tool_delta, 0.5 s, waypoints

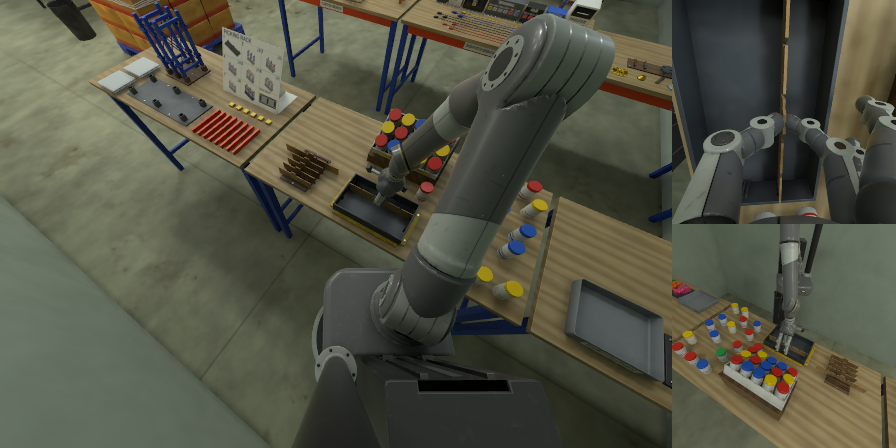R 190 787 525, -7 99 15, 54 -9 84, 0, tips 0 -11 175, 30 94 176, 0 9 177, -30 95 176. Base. Camera 858, 0 89 45, 100 0 0

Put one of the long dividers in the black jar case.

R500499504500500500501t500504498i500500500m500492496r500500500 B500500500
